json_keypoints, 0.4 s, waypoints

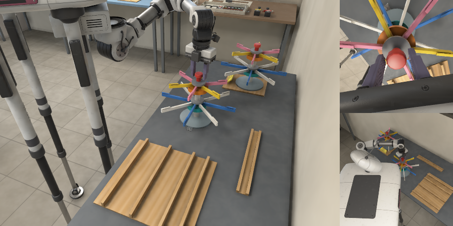R 558 -193 1028, 0 0 -100, 64 -77 0, 43. Base. Camera 206 -1047 1538, 20 77 -61, 97 -26 -1
{"arm": {"points": [557.8, -192.9, 1147.5, 537.5, -168.6, 1027.6, 577.9, -216.8, 1027.5]}, "base": [0.0, 0.0, 0.000]}

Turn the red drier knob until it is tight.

{"arm": {"points": [557.7, -192.7, 1147.7, 547.9, -186.8, 1027.7, 567.4, -198.8, 1027.7]}, "base": [0.0, 0.1, 0.000]}
